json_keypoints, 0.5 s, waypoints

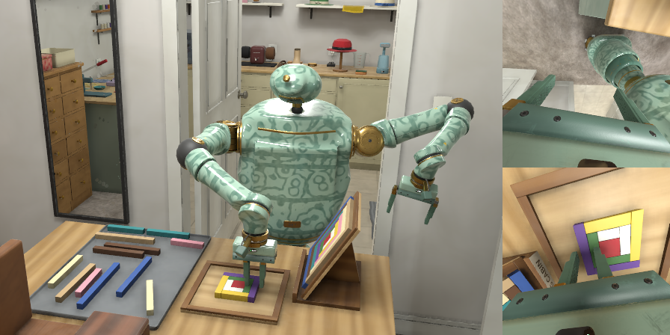R 587 -109 39, 0 1 -100, -14 -99 -1, 28. L 259 361 111, -22 -15 -96, -21 -96 19, 110. Base. Camera 1842 -63 806, -94 -5 -33, -6 100 2
{"right": {"points": [587.4, -110.4, 159.3, 590.4, -85.4, 39.5, 583.8, -133.4, 39.1]}, "left": {"points": [286.1, 378.9, 226.4, 245.4, 299.1, 123.4, 273.0, 423.5, 98.1]}, "base": [0.0, 0.0, 0.000]}

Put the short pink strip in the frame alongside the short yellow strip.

{"right": {"points": [542.3, -150.5, 185.9, 537.8, -126.0, 66.0, 545.2, -173.8, 65.8]}, "left": {"points": [285.5, 378.6, 226.5, 245.7, 299.0, 123.0, 272.6, 423.8, 98.3]}, "base": [0.2, 0.5, -0.001]}
